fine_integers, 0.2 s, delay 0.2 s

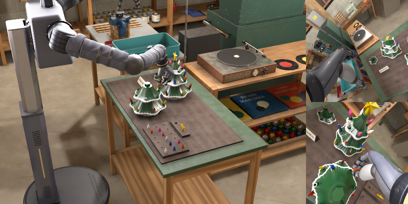R 592 -100 968, -33 0 -94, 92 24 -32, 4, tips 15 37 125, 24 55 125, 6 56 125, -10 42 57, -22 42 52. L 521 242 1308, 0 0 -100, -100 0 0, 96, tips 15 12 123, 21 -106 124, 4 -106 125, -13 -107 122, -28 -104 102. Base. Camera -143 -1928 2037, 30 80 -52, 94 -35 -1
59174,-9987,96824,-17671,-22481,2974,359,1533,3664,12458,2353,5488,12510,561,5559,12514,-1040,4198,5710,-2179,4183,5161,52075,24218,130787,22211,-22207,-6,9600,1510,1199,12309,2107,-10566,12423,400,-10620,12530,-1251,-10689,12155,-2812,-10438,10221,0,0,0

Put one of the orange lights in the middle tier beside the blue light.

58821,-9691,95906,-17609,-22489,2988,0,1635,4454,12221,2300,5169,12409,553,5157,12326,-1060,4218,5699,-2110,4098,5211,52035,24115,130817,22212,-22209,-7,9600,1510,1198,12309,2107,-10566,12423,400,-10620,12530,-1251,-10689,12155,-2812,-10438,10221,-2,-2,4
